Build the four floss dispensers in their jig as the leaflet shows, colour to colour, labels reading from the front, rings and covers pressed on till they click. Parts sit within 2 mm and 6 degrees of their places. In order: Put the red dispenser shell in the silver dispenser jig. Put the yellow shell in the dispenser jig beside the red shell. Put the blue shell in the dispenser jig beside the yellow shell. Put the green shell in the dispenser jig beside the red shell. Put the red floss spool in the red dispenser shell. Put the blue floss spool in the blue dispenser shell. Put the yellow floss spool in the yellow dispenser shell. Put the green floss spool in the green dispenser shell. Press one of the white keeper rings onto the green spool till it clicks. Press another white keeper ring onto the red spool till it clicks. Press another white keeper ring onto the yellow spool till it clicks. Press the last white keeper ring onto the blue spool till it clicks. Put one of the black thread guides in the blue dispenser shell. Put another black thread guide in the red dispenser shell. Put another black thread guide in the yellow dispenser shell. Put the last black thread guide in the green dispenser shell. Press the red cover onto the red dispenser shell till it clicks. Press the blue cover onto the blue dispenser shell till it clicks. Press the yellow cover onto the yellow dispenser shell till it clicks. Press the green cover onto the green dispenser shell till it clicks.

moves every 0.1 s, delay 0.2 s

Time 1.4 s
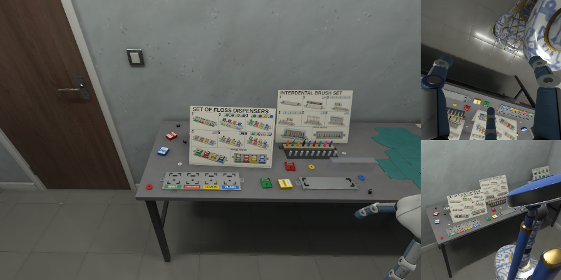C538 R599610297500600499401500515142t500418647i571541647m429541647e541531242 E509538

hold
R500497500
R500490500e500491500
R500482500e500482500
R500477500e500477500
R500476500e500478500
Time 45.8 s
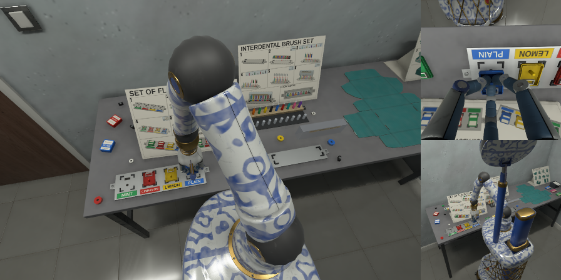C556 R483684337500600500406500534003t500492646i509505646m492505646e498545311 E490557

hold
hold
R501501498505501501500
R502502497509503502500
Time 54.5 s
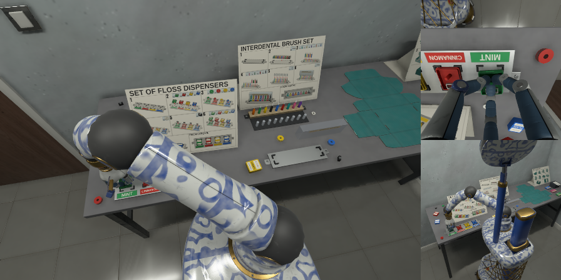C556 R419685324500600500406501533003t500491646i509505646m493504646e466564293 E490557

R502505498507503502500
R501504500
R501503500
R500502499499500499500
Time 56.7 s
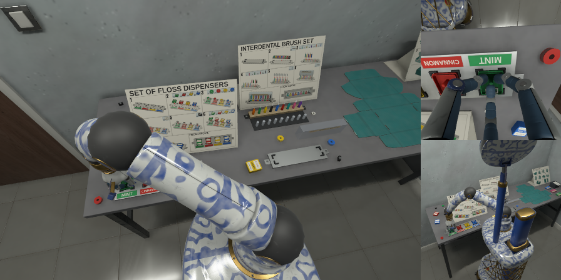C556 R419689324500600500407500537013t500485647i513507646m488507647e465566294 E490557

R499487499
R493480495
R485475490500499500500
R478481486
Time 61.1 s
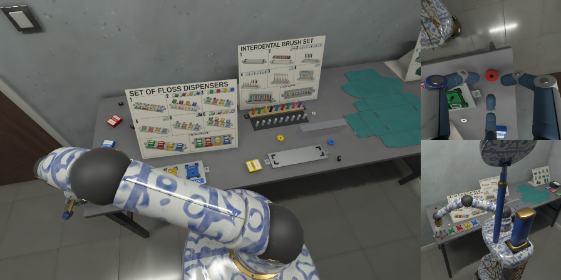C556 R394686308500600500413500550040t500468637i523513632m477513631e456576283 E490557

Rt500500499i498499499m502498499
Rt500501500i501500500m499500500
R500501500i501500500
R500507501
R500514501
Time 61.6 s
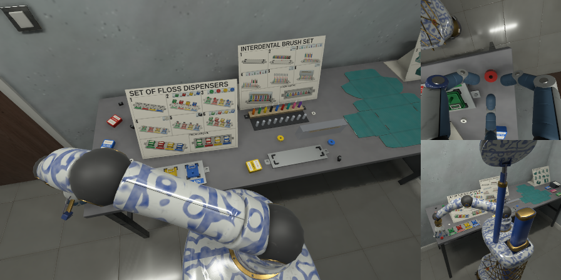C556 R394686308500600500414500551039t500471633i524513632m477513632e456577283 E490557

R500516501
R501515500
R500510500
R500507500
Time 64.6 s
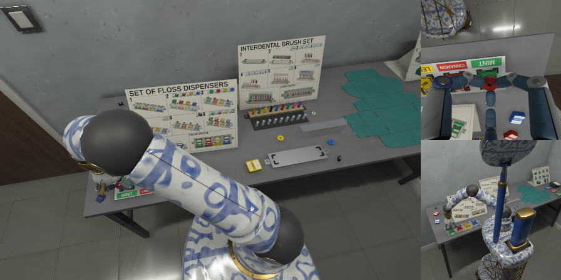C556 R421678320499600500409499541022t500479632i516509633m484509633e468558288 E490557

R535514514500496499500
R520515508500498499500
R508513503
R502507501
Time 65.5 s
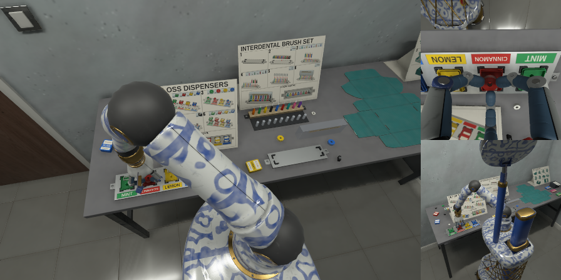C556 R441686327500600500406500533022t500479632i516509633m484509633e476555299 E490557

R499501501
R498503502
R499505502
R500506501
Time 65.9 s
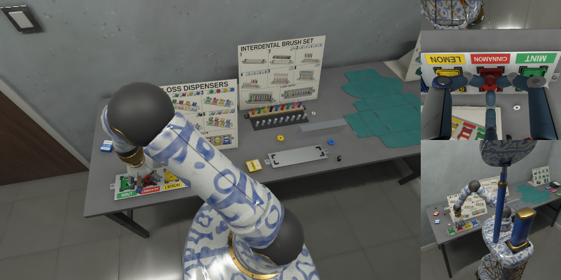C556 R440686328500600500406500533022t500479632i516509633m484509633e475555299 E490557

R500507500
R500508500
R500507500
R501506500
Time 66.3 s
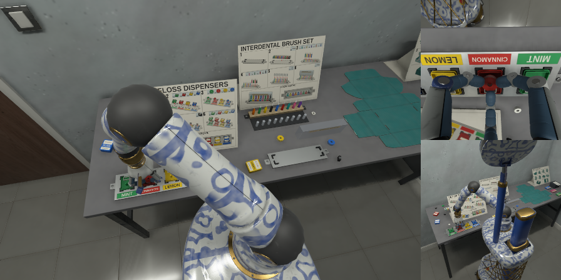C556 R440689328500600500406500533022t500479632i516509633m484509633e474557300 E490557

hold
hold
hold
Rt500502499i497498498m503498498
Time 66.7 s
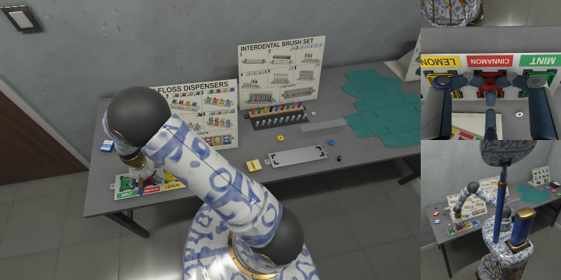C556 R440691328500600500406500533022t500479632i516509633m484509633e473559301 E490557

Rt500501500i499500500m501500500
Rt500499500i501501500m499501500
Rt500498500i502501500m498501500
Rt500497500i503501500m497501500
Rt500493500i507504500m492504500
Ri507504500m493504500
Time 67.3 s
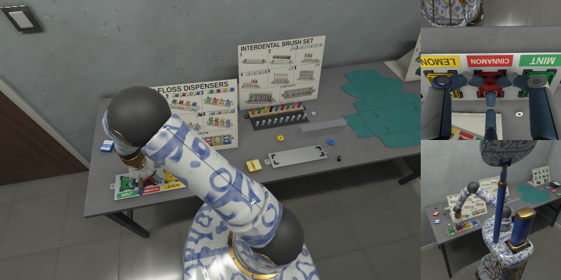C556 R440691328500600500406500533025t500478633i517510633m483509633e473559301 E490557

Rt500496500m495504500
Rt500499500
hold
R500496500
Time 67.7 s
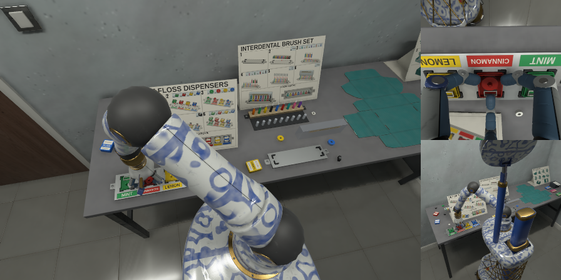C556 R440691328500600500406500533040t500472633i524514633m476514633e473559301 E490557

R501489500
R509483501500501500500
R523480504500504500500
R539482508500506500500
R553487511500508500500
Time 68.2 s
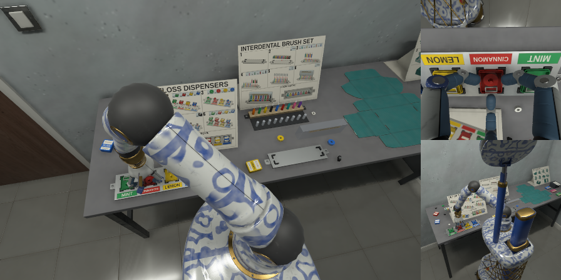C556 R442687328500600500406500534040t500472633i524514633m476514633e476556300 E490557

R561492513500509500500
R564496513500510499500
R565499513500510499500
R565500513499510499500e531492516
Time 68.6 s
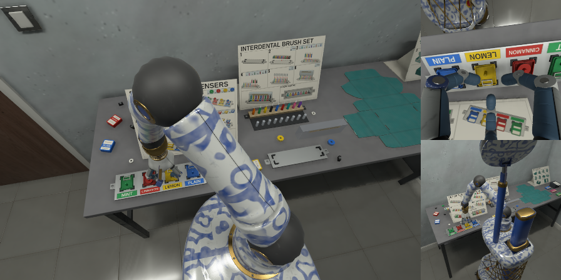C556 R463681332499600500410499544040t500472633i524514633m476514633e488546303 E490557

R566500513499511499500e533494516
R566501514500511499500e535495517
R566501513500510500500e538497517
R566501513500510500500e540498516
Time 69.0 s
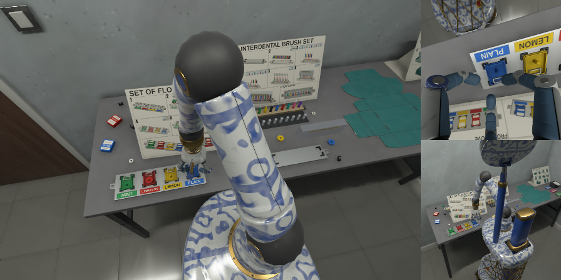C556 R490681338500600500418500557040t500472633i524514633m476514633e503542310 E490557

R566501513500510499500e540500514
R566502513500510499500
R565502513500510499500
R566501513500510499500
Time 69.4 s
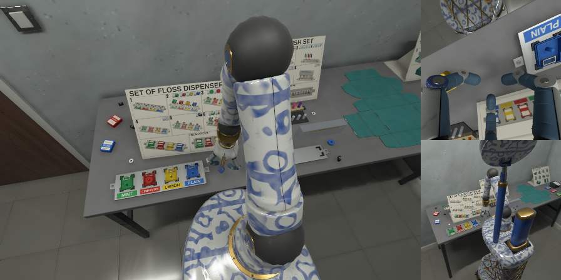C556 R518681343499600500428499569040t500472633i524514633m476514633e520541317 E490557

R566501512500510499500
R566501512500510499500
R565501512500510499500
R564501512501510499500
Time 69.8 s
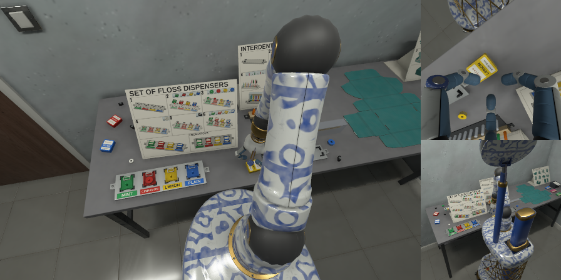C556 R546682349499600500438500579040t500472633i524514633m476514633e539543320 E490557

R564502512501510499500
R565502512500510499500
R565502513500510500500
R565502513501510500500
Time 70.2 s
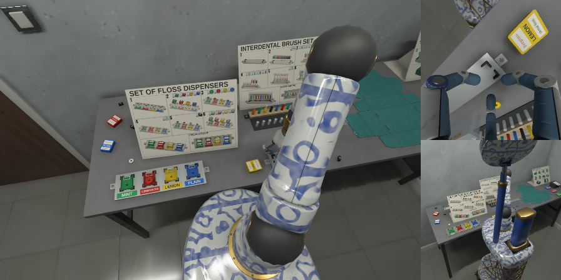C556 R574683354499600500451500587040t500472633i524514633m476514633e554548322 E490557

R565502514501510499500e527523506
R563503516500509499500
R562503519500509499500
R562504521501509499500
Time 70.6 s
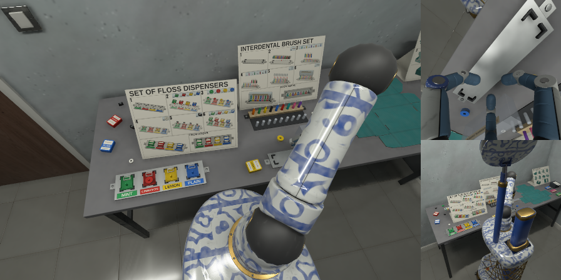C556 R602684360499600500465500594040t500472633i524514633m476514633e568557324 E490557

R556504521501508499500
R544503520501506499500
R532502516501504499500
R520502511501502499500
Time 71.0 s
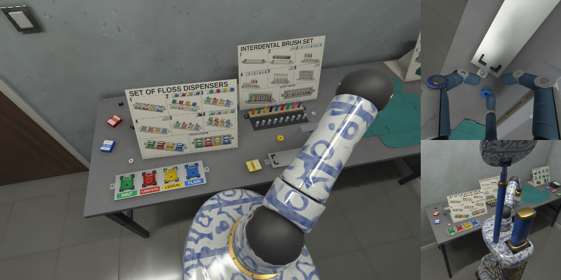C556 R628686368499600499477501597040t500472633i524514633m476514633e580572327 E490557

R510501506501501499500
R503500503
hold
hold
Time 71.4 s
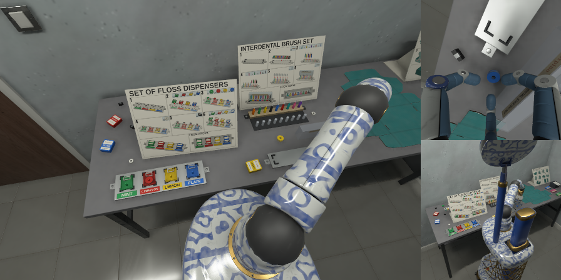C556 R638686373499600500481500598040t500472633i524514633m476514633e585582328 E490557

R499505502500501500500
R498509503500502500500
R498509502
R499508500
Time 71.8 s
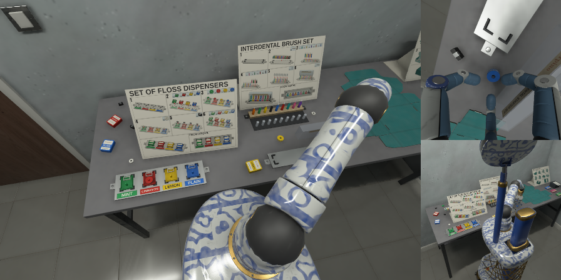C556 R638687374500600500482500598040t500472633i524514633m476514633e585583328 E490557

R499510500
R500512500
R500509500
R500507500
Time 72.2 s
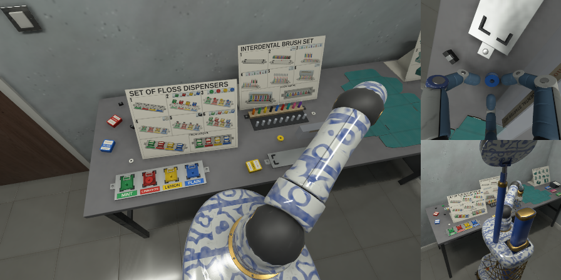C556 R638691374500600500483500599040t500472633i524514633m476514633e585586329 E490557

hold
hold
hold
hold
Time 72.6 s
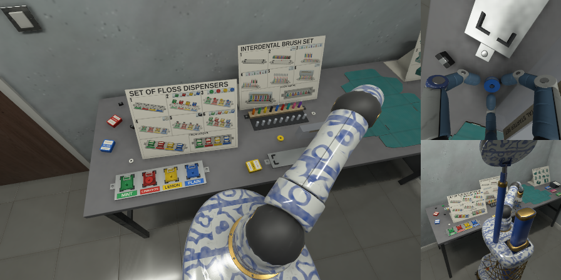C556 R638695374500600500483500599040t500472633i524514633m476514633e586588329 E490557

Rt500507500i495497500m505497500
hold
hold
Rt500503500i495497500m505497500
Rt500502500i495497500m505497500
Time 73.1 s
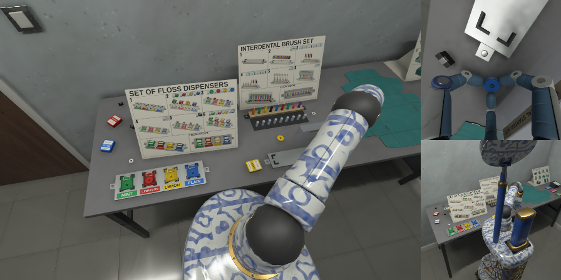C556 R638695374500600500483500599030t500478633i521512633m480512633e586588329 E490557

Rt500503500i495497500m505497500
Rt500503500i495497500m505497500
Rt500499499i499499499m501499499
Rt500501498i496498497m504498497
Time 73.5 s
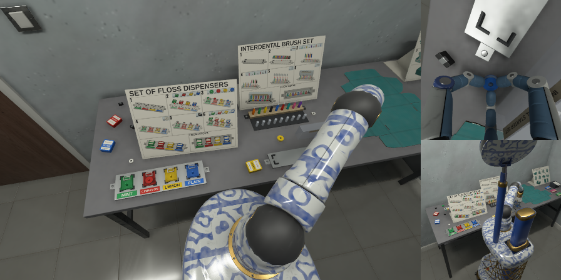C556 R638694374500600500483500599022t500480633i516509633m484509633e586588329 E490557

Rt500503497i494497495m506497495
R500496500m506497496
R500488500t500504498
R496479498
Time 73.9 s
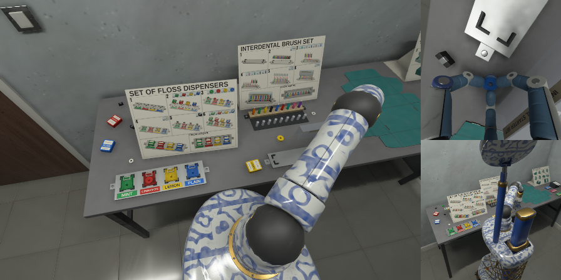C556 R638694374500600500483500599022t500479632i516509633m484509633e586588329 E490557

R489470495500499500500
R475470491500497500500
R455480484500494500500
R440490479499492500500
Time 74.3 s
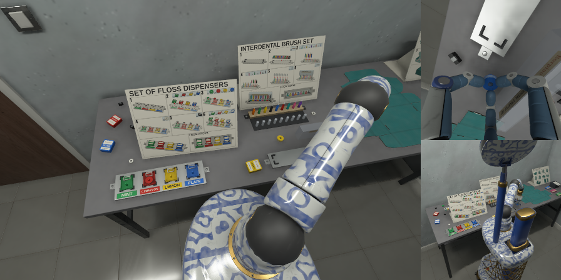C556 R634684373500600501482499598022t500479632i516509633m484509633e583580328 E490557

R434494478499491500500
R435496481499491501500e467467494
R435498483499490501500
R433500484499490501500
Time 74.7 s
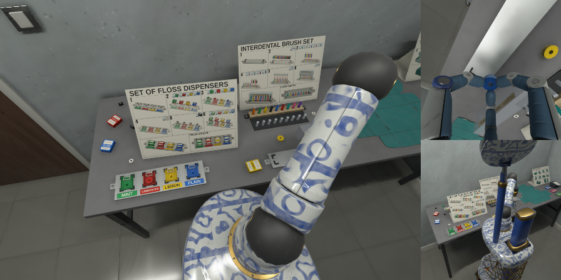C556 R609680364501600501470499595022t500479632i516509633m484509633e571560324 E490557

R433501485499490501500
R433501486499490501500
R434501486499490501500
R433501485499490501500
